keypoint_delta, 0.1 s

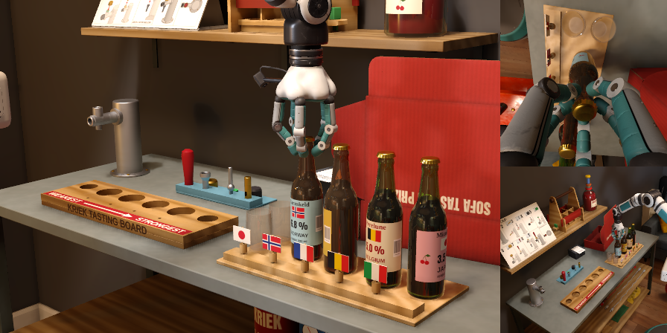R 95 291 1309, 0 100 0, 100 0 2, 22, tips 0 -18 146, 19 -6 147, 12 16 147, -11 16 147, -17 -6 146. Camera 510, -1 24 97, 100 2 0

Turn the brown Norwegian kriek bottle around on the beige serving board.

R500500500495500500504500500t500499500i501500500m500501500r500501500l499500500
